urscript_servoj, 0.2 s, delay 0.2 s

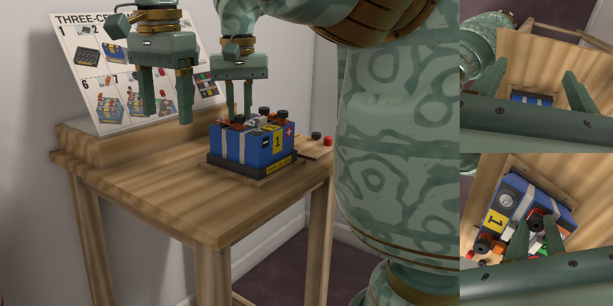R joints 100 5 -97 100 -119 101 107, 381 47 131, -1 -1 -100, 69 72 -1, 22. L joints 130 61 -121 133 130 -95 5, 354 255 184, -1 0 -100, 100 0 -1, 80. Torso joints 338. Base. Camera -107 615 336, 63 -69 -36, -74 -67 -2
servoj([1.7485, 0.0818, -1.6860, 1.7379, -2.0701, 1.7590, 1.8731]) # right
rq_move(205) # right
servoj([2.2740, 1.0675, -2.1034, 2.3148, 2.2742, -1.6623, 0.0804]) # left
rq_move(70) # left
set_torso([0.338])
set_base([0.000, 0.000, 0.0000])

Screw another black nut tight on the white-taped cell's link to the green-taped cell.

servoj([1.7465, 0.0822, -1.6848, 1.7405, -2.0726, 1.7604, 1.8890]) # right
rq_move(170) # right
set_base([0.000, 0.000, -0.0002])
